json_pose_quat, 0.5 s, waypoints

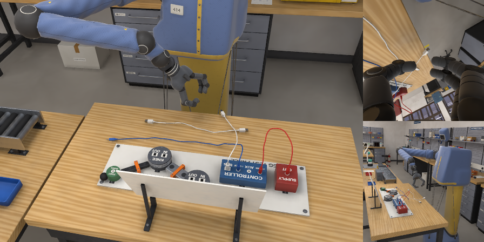R 416 125 118, -20 57 -80, -87 27 41, 31, tips 0 -27 159, 15 26 160, -15 26 160. Base. Camera 1507 421 1028, -69 -25 -68, -30 95 -5
{"arm": {"position": [0.416, 0.125, 0.118], "rotation": [0.076, -0.518, 0.793, 0.311], "gripper": 0.031, "thumb": [0.000, -0.027, 0.159], "index": [0.015, 0.026, 0.160], "middle": [-0.015, 0.026, 0.160]}, "base": [0.000, 0.000, 0.000]}

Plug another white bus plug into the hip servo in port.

{"arm": {"position": [0.420, 0.184, 0.122], "rotation": [0.184, -0.827, 0.488, 0.208], "thumb": [0.000, -0.028, 0.158], "index": [0.015, 0.027, 0.160], "middle": [-0.015, 0.027, 0.160]}, "base": [0.000, -0.001, 0.000]}
